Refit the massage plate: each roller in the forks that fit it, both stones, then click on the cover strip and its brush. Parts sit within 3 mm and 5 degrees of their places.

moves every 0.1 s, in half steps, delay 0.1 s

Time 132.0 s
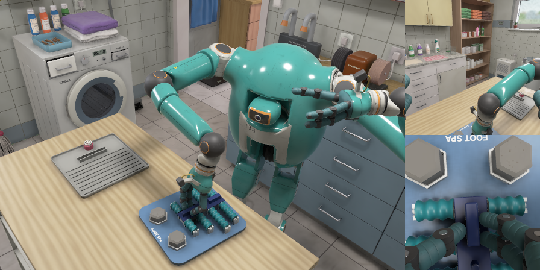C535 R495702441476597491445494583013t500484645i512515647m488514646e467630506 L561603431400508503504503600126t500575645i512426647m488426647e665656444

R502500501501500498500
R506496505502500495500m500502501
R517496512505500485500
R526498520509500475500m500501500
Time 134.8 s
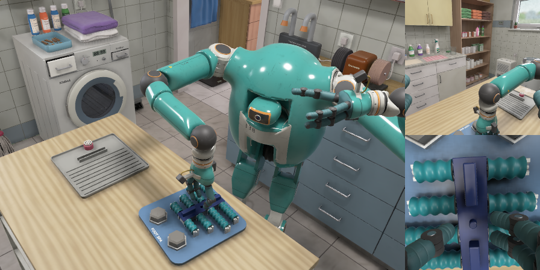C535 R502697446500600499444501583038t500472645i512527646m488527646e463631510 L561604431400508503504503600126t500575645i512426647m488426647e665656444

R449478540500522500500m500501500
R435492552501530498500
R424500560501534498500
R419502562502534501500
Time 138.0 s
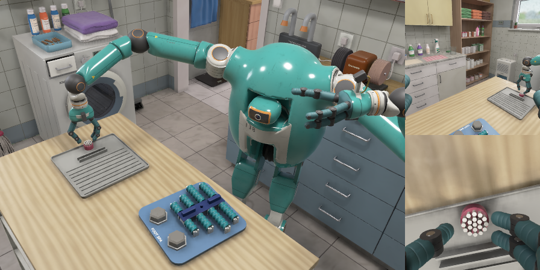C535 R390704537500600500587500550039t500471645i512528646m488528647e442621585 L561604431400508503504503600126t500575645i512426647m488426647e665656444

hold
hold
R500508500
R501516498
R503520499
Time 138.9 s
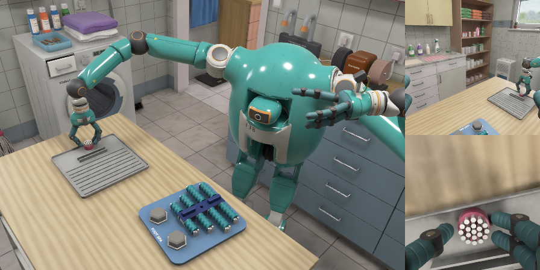C535 R390709537500600500587500550039t500471645i512528646m488528647e441623584 L561604431400508503504503600126t500575645i512426647m488426647e665656444

hold
hold
Rt500502500i500498500m500498500
Rt500505500i500495500m500495500
hold
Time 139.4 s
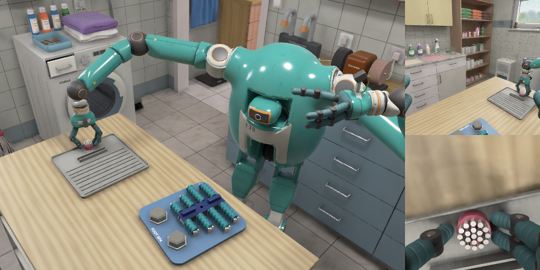C535 R390710537500600500587500550038t500472645i512527646m488527647e441624584 L561604431400508503504503600126t500575645i512426647m488426647e665656444

R500500500t500505500i500495500m500495500
Rt500505500i500495500m500495500
Rt500499500i500495500m500500499
Rt500508497i500494498m500494498
Rt500519492i500487495m500486495
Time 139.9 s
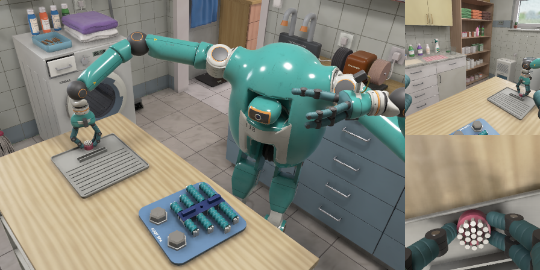C535 R390710537500600500587500550030t500476646i512522647m488523647e441624584 L561604431400508503504503600126t500575645i512426647m488426647e665656444

R500500500t500525490i500484494m500482495
R500486500t500520492i500486495m500485495
R500468500
R506444496t500519493
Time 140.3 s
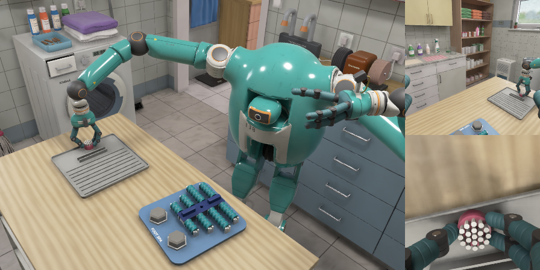C535 R390710537500600500586500550026t500478645i512521646m488522646e441623584 L561604431400508503504503600126t500575645i512426647m488426647e665656444

R515424491
R533428475501506498500
R554450459503516499500
R571474444502520501500t500520492i500485495m500483495
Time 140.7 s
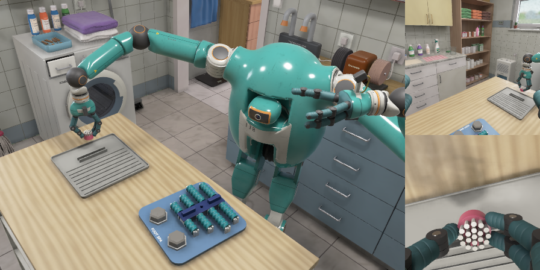C535 R395694533500600500588500547026t500478645i512521646m488522646e443617587 L561604431400507503504504600126t500575645i512426647m488426647e665656444

R581490438500522500500
R585498433500522500500
R586502431501522498500t500521492
R588500432501522498500
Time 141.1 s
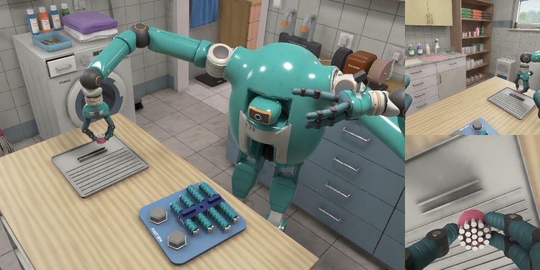C535 R410692521500600500594500534026t500478645i512521646m488522646e443617586 L561604431400508503504503600126t500575645i512426647m488426647e665656444

R588500432500522500500t500522491i500484494m500482494e493502462
R585500433500522500500
R585500433500522500500i500483494
R586500431500522500500t500523490i500482493m500481493
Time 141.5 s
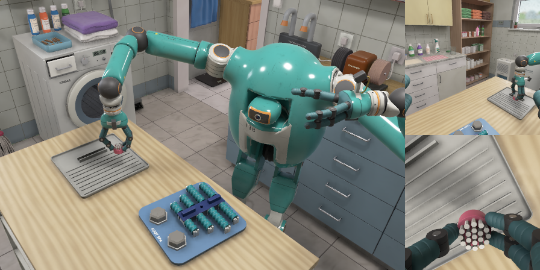C535 R430692505500600500598500518026t500478645i512521646m488522646e441618577 L561604431400508503504503600126t500575645i512426647m488426647e665656444

R586500431500522500500
R586500431500522500500t500524490m500480493
R587500434498522499500e505508426
R587500434498522499500e509506421
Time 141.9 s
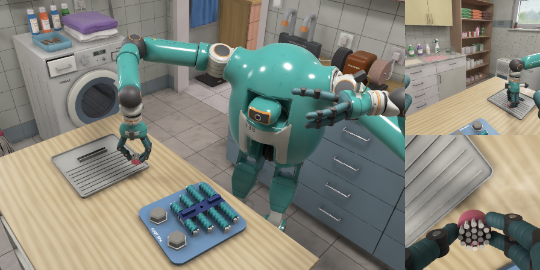C535 R448692490500600501600500502026t500478645i512521646m488522646e440621563 L561604431400508503504503600126t500575645i512426647m488426647e665656444

R585500433500522500500e514510416
R585500433500522500500t500525489i500481493m500480492e520512412
R586498431498522499500m500479492e528508414
R588500432498522499500i500480493
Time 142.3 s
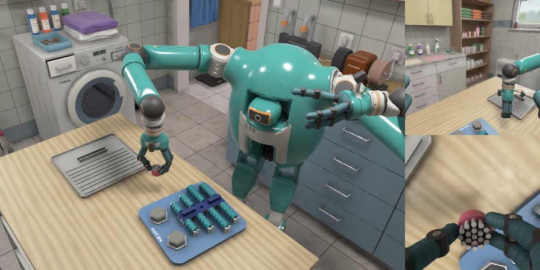C535 R467692475500600500599500486026t500478645i512521646m488522646e443623545 L561604431400508503504503600126t500575645i512426647m488426647e665656444

R585500433500522500500t500526488i500480492m500478492
R588502432500522500500
R586500431498520499500
R579500437498520499500
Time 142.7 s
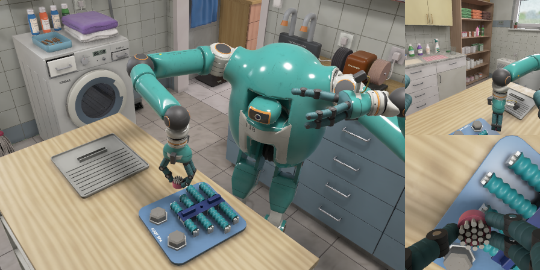C535 R486693460500600500595500469026t500478645i512521646m488522646e452625526 L561604431400508503504503600126t500575645i512426647m488426647e665656444

R571502444500520500500
R551512460500514500500
R530526478
R510524493
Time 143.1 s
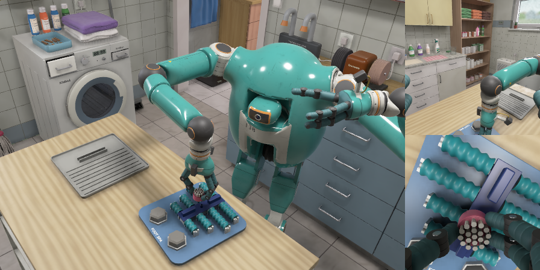C535 R502694448501600501590500457026t500478645i512521646m488522646e463628510 L561604431400508503504503600126t500575645i512426647m488426647e665656444

hold
R500500500
hold
hold
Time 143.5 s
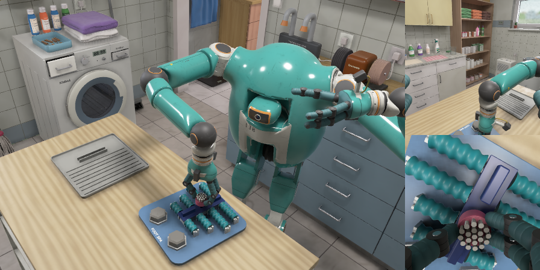C535 R503696447501600500590499457026t500478645i512521646m488522646e463629510 L561604431400508503504503600126t500575645i512426647m488426647e665656444

R500508500496500498500
R501516503493500497500
R501520503
R500518500
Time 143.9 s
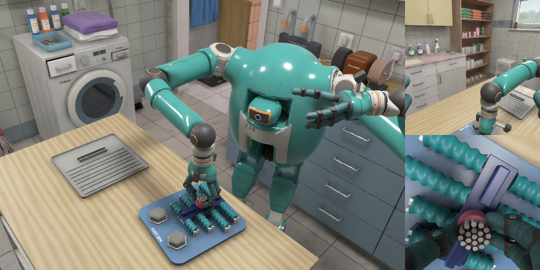C535 R503699447502600497590497457026t500478645i512521646m488522646e462630511 L561604431400508503504503600126t500575645i512426647m488426647e665656444

R500520500
R500520500
R500518500
R500526500
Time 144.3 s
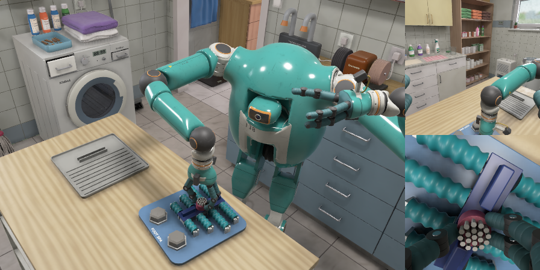C535 R503702447502600497590497457026t500478645i512521646m488522646e462632511 L561604431400508503504504600126t500575645i512426647m488426647e665656444

R500532500500500500500
R500536500
R500538500
hold
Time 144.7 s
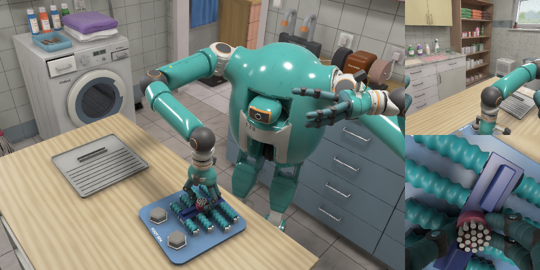C535 R503702447502600495590496457026t500477644i512520645m488521645e462632512 L561604432400508503504503600126t500575645i512426647m488426647e665656444

hold
hold
R498526499
R498516499
R498508499
